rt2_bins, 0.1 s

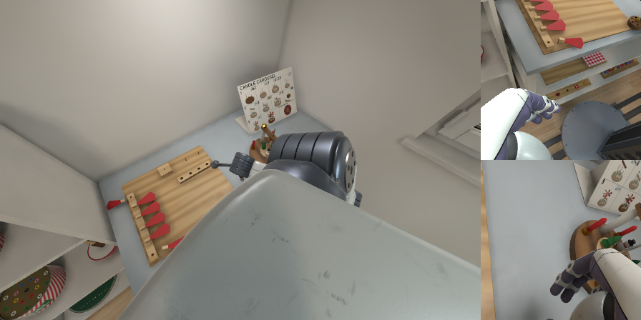R 275 -383 870, -11 8 -99, 44 -89 -12, 27, tips 15 26 124, 24 68 126, 6 68 126, -10 40 66, -22 39 60. L 151 333 1006, -57 -36 -74, -79 49 37, 96, tips 15 12 123, 21 -106 124, 4 -106 125, -13 -107 122, -28 -104 102. Base. Head -58 55. Camera 88 -61 1521, 30 -49 -82, -85 -53 0

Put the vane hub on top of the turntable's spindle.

0 125 136 124 124 124 124 183 128 128 128 128 128 128 128 128 128 128 128 128 128 128 128 128 128 128 128 128 128 0 128 128 128 128 128 128 128 128 128 128 128 128 128 128 128 128 128 128 128 128
